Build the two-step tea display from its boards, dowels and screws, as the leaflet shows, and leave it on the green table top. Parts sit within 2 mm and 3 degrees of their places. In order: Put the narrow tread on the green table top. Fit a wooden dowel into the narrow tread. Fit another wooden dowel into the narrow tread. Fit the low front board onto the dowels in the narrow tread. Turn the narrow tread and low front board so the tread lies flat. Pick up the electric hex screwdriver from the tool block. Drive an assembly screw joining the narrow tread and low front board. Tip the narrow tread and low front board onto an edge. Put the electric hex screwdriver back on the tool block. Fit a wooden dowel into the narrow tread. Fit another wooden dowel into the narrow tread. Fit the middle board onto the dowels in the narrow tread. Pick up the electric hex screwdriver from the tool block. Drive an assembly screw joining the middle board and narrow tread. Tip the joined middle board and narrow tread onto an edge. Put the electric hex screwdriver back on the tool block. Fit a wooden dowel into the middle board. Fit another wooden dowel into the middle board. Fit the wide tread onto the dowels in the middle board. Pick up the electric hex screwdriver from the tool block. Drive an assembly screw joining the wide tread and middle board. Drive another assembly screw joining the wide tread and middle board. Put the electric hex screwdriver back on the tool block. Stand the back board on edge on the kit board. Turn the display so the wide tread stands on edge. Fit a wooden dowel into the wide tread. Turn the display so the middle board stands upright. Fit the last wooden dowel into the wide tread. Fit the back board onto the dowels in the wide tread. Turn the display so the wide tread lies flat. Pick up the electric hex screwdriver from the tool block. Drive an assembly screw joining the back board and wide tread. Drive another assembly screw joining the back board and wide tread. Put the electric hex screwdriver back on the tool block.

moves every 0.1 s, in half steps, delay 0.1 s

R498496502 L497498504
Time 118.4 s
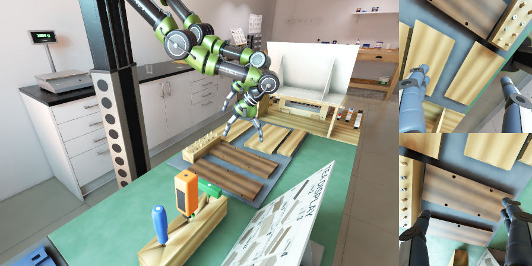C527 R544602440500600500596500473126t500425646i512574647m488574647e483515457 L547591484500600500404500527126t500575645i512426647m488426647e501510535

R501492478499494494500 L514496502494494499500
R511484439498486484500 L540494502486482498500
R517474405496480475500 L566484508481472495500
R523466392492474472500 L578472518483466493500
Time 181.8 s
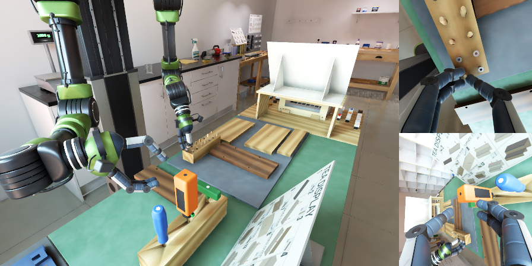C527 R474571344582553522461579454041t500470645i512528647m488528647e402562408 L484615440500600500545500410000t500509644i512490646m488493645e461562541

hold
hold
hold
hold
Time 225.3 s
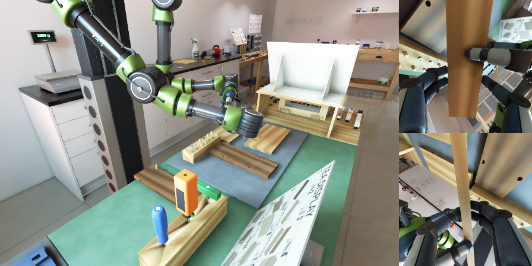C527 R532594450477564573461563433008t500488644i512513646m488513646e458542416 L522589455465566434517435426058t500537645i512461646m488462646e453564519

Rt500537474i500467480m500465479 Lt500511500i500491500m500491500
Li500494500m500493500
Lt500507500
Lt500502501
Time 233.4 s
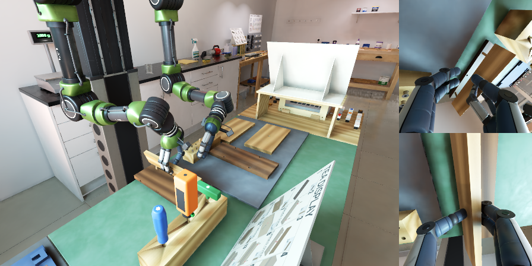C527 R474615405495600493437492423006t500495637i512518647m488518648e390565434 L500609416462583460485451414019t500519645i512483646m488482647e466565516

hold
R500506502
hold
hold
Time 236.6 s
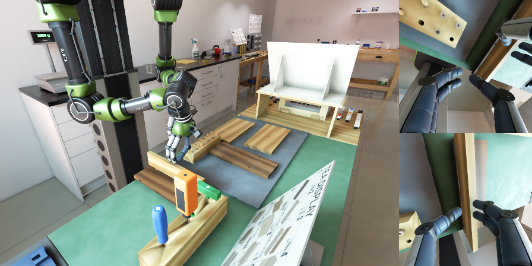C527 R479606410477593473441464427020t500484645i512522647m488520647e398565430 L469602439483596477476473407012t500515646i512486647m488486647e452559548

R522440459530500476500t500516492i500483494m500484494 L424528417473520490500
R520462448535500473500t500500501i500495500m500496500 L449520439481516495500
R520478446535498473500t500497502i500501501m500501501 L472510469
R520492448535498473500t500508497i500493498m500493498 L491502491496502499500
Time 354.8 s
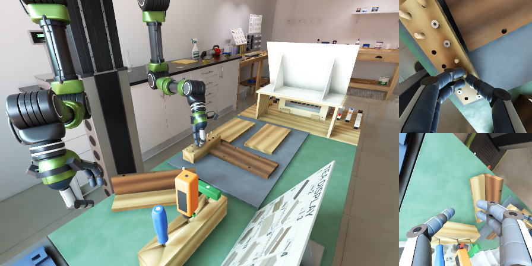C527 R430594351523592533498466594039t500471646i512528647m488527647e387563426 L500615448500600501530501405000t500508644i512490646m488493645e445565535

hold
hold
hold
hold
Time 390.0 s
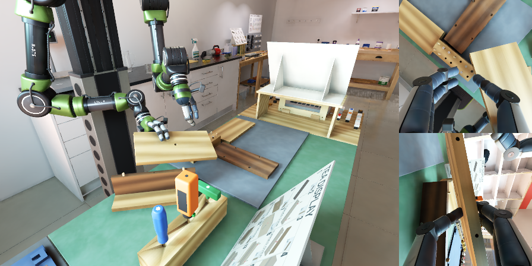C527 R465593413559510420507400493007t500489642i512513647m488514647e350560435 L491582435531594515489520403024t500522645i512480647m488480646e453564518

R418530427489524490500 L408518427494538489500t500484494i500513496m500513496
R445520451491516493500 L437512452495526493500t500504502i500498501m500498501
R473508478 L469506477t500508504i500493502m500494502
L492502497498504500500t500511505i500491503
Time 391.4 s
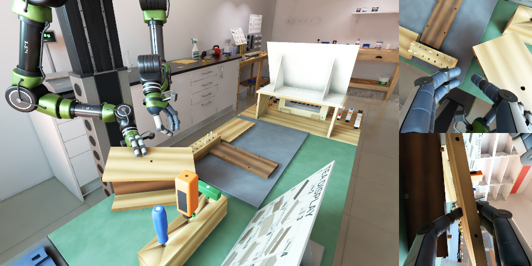C527 R449599399546500411501400500008t500489643i512513647m488514647e341556439 L474585421540592503466518407019t500519645i512482646m488482646e450564515

R499496506
hold
hold
R500496502498500498500t500531482i500463475m500463475
hold
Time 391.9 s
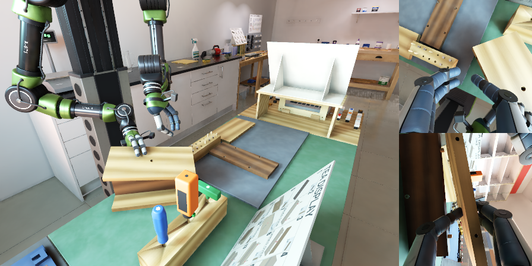C527 R449599399546500411500400500008t500489643i512513647m488514647e341556438 L474585421540592503466518407019t500519645i512482646m488482646e450564515

R500498502
R500504502493500495500
R502512500485500490500
R502518498480500485500
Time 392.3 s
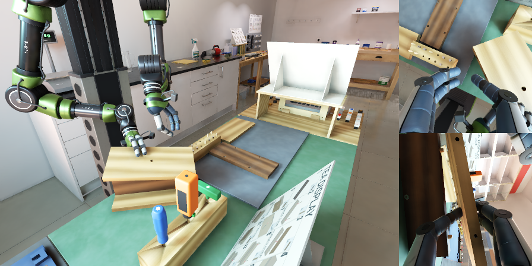C527 R449599399546499411499400501008t500489643i512513647m488514646e341556438 L474585421540592503466518407019t500519645i512482646m488482646e450564515

R504520499478500483500
R504518501476500482500
R502518500478500484500
R502512500485500490500
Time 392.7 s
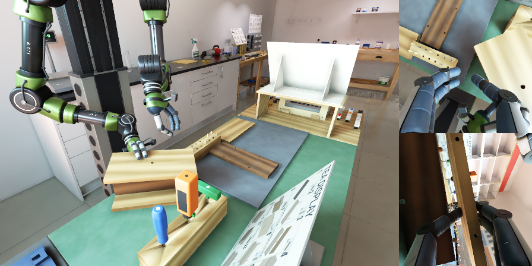C527 R450602398545483412490401514008t500489643i512513647m488514646e345558438 L474585421540592503466518407019t500519645i512482646m488482646e450564515

R500504502493500495500
hold
hold
hold
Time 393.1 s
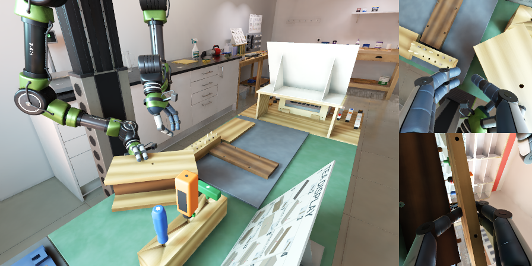C527 R450604398545476414486403520008t500489643i512513647m488514646e348559438 L474585421540592503466518407019t500519645i512482646m488482646e450564515

R498506500 L510500471496510512500t500497500i500503500m500503500
R498512500500502500500 L521502441494520523500t500495498i500503499m500504499
R500516500 L528502421491526533500t500482492i500514495m500514495
R500512500 L528506421491528535500t500495499i500504499m500504499
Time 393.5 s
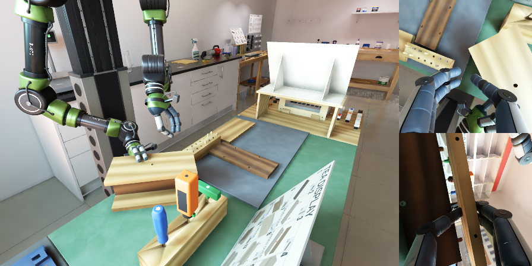C527 R450605398544476414486403520008t500489643i512513647m488514646e348559438 L476585416534594500460514409015t500516645i512484646m488484646e451563512

R500510502t500531483i500462475m500462474 L527510427491528535500t500487494i500511496m500511496
R500506502 L524514433491528535500t500509505i500495503m500494503
R499504504 L521516443491528535500t500509504i500494503
L520520448489528535500
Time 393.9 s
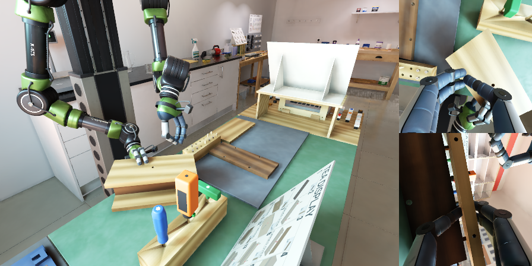C527 R450607398544476413487403520008t500488643i512512647m488513646e350560438 L480588402512599491444499417000t500505641i512493643m488493644e458560500

L519526458489528535500
L515528468491526533500
L509520483495516521500
L503508494497508510500
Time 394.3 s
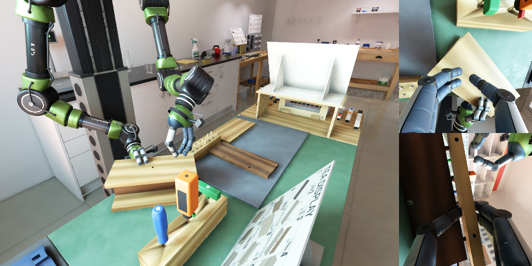C527 R450608398544476413487403520008t500488643i512513647m488513646e350560438 L483593393486598485432480430012t500515645i512486647m488486647e467554491

R498500502
hold
hold
hold
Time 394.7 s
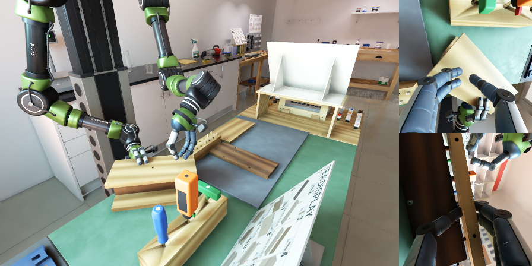C527 R450608398544476413487403520008t500488643i512512647m488513646e350560438 L483593392484597484431477432012t500515645i512486647m488486647e467554491

hold
hold
hold
L498500502
hold
L498500500
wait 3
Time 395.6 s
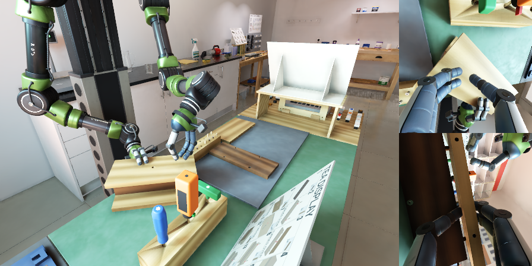C527 R450608398544477413487403520008t500488643i512512647m488513646e350560438 L483594392484597484431478432012t500515645i512486647m488486647e467554491

R498492502
R498484502
R497484504
R499486504498500498500
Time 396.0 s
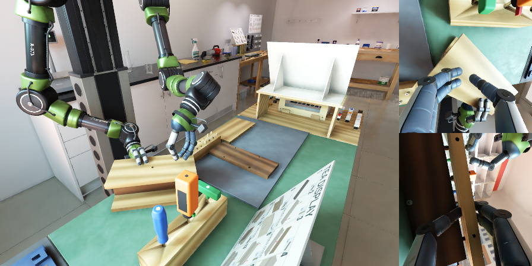C527 R450607398544477413487403519008t500488643i512512646m488513646e349559438 L483594392484597484431478432012t500515645i512486647m488486647e467554490

hold
hold
hold
hold
hold
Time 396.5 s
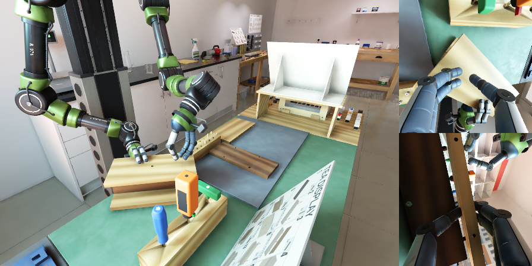C527 R450606398544477413487403519008t500487643i512512646m488513646e349559438 L483594392484597484431478432012t500515645i512486647m488486647e467554491

R500498502498498500500
R497500504
R497504504498498500500
R497504504
hold
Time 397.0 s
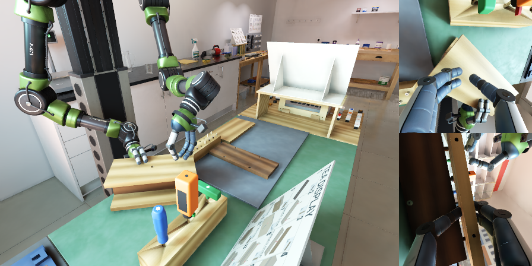C527 R449607398545478413487403519008t500487644i512512646m488512646e348559438 L483594392484597484431478432012t500515645i512486647m488486647e467554491

hold
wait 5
R500490502
R497484504
hold
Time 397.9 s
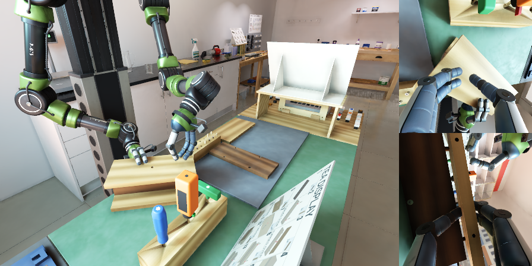C527 R449607398545478413487403518008t500487644i512512646m488512646e348559438 L483594392484597484431478432012t500515645i512486647m488486647e467554491

R497490504t500533481i500463474m500463473
R498494502498502498500
hold
R500494502
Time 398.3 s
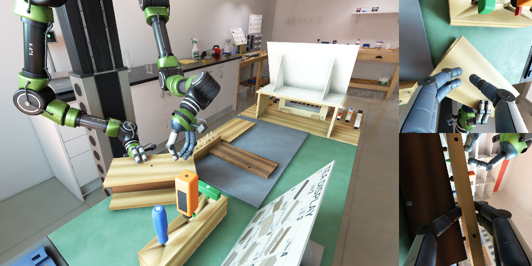C527 R449606398545478413487403518008t500487644i512512646m488513646e347559438 L483594392484597484431478432012t500515645i512486647m488486647e467554491

hold
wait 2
R497498504496498499500
R495502503
R495502503498498500500
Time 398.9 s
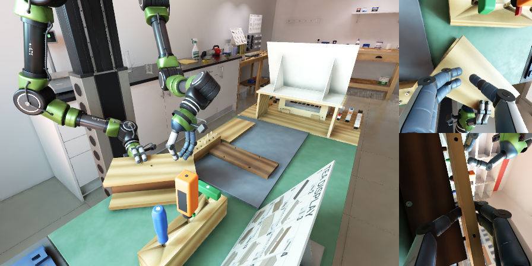C527 R449606398545478413487403519008t500487643i512512646m488513646e347559438 L483594392484597484431478432012t500515645i512486647m488486647e467554491

R498500502
R500498502
R499498504
R499496504
L499498504
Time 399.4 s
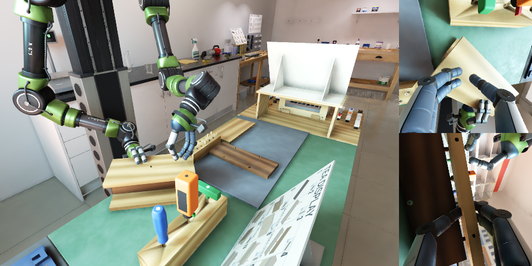C527 R448607399545478414488402518008t500487644i512512646m488512646e347559437 L483594392484597484431478432012t500515645i512486647m488486647e467554491

hold
R500496500
R500498502
R500502502
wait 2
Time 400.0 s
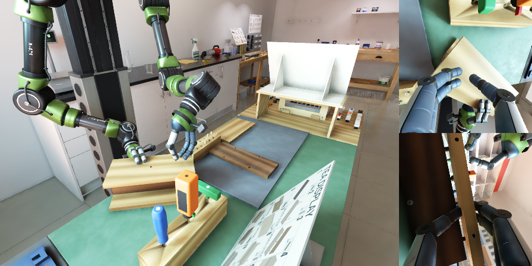C527 R448607398545478414488402518008t500487644i512512646m488512646e347559438 L483594392484597484431478432012t500515645i512486647m488486647e467554491

hold
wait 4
R499488504
R497482504
hold
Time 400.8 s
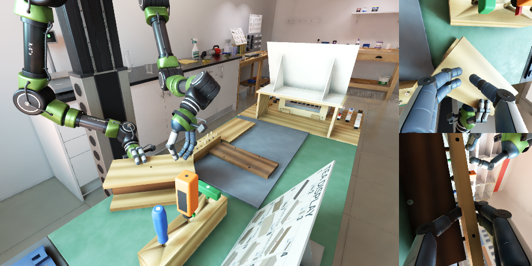C527 R448607398545478414488402518008t500487644i512512646m488512646e347559438 L483594392484597484431478432012t500515645i512486647m488486647e467554491

R498490502
hold
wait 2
R500498502
R498502502
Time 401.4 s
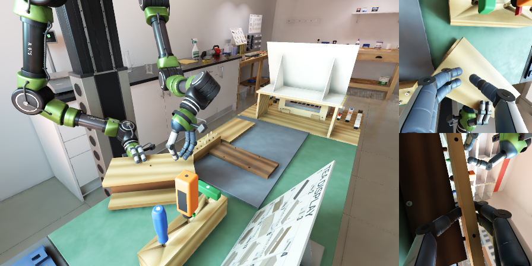C527 R448606398545478414488402518008t500487644i512512646m488512646e346558437 L483594392484597484431478432012t500515645i512486647m488486647e467554491

R500502502
hold
R501496504
R499496506
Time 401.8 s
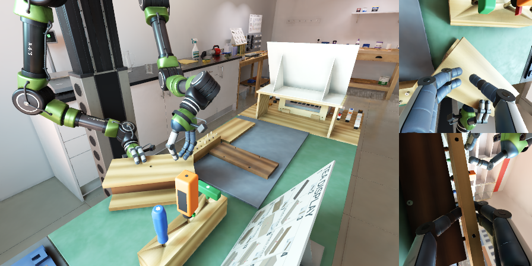C527 R448606398545478414488402518008t500487644i512512646m488512646e347559438 L483594392484597484431478432012t500515645i512486647m488486647e467554491

R497496504
hold
R498496500
hold
